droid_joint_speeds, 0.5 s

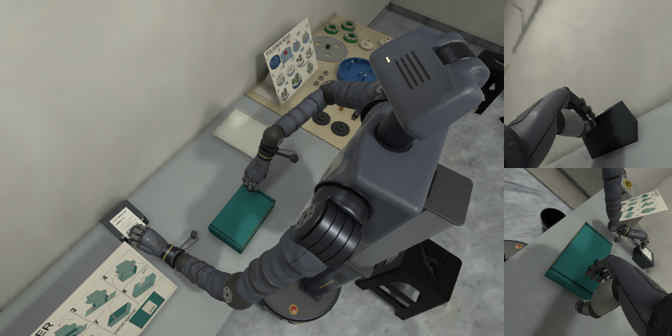R joints 45 33 -82 114 54 -60 -12, 335 -12 128, -1 -14 -99, 2 99 -14, 52, tips 15 13 125, 21 80 125, 4 80 125, -12 81 122, -27 83 109. L joints 16 29 -38 43 53 54 -6, 610 391 78, 90 9 -42, -42 -4 -91, 1, tips 15 -39 125, 21 -55 126, 4 -54 126, -12 -53 121, -27 -53 109. Torso joints 861. Base. Camera 125 469 1077, 24 -47 -85, -83 -55 6

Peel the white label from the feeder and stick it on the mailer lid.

[0.00, 0.00, 0.00, 0.01, -0.01, 0.00, 0.01, 0.45, 0.000, 0.000, 0.000, 0.000, 0.000, 0.000, 0.000, 0.000, 0.000, 0.000, 0.000, 0.000, 0.000, 0.000, 0.000, -0.19, 0.16, 0.18, 0.52, 0.14, -0.24, -0.26, 1.00, 0.002, -0.025, -0.011, -0.001, 0.018, -0.006, 0.000, 0.004, -0.003, 0.000, 0.002, -0.001, 0.000, 0.003, 0.000, 0.000, 0.000, 0.000, 0.000]
